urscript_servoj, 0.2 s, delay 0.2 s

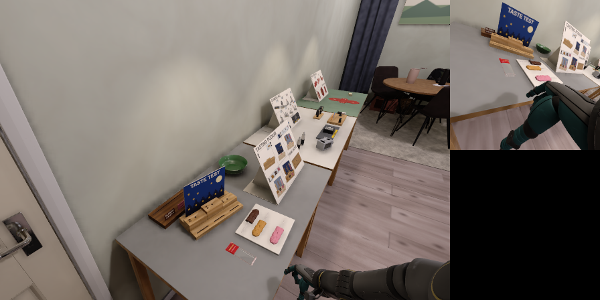R joints 72 34 37 133 79 19 -114, 395 -82 47, -2 35 -94, 100 6 0, 60, tips 13 -10 103, 13 88 104, 5 37 63. Torso joints 541. Base. Head -4 30. Camera 29 152 758, 86 -6 -50, -7 -100 0
servoj([1.2556, 0.5870, 0.6499, 2.3204, 1.3749, 0.3345, -1.9937])
rq_move(64)
set_thumb([0.013, -0.010, 0.103])
set_index([0.013, 0.088, 0.104])
set_middle([0.005, 0.037, 0.063])
set_torso([0.541])
set_base([0.000, 0.000, 0.0000])
set_head([-0.0692, 0.5245])

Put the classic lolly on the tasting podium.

servoj([1.2536, 0.5882, 0.6480, 2.3181, 1.3716, 0.3355, -1.9901])
rq_move(63)
set_thumb([0.013, -0.010, 0.104])
set_index([0.013, 0.089, 0.104])
set_base([0.042, -0.099, 0.2064])
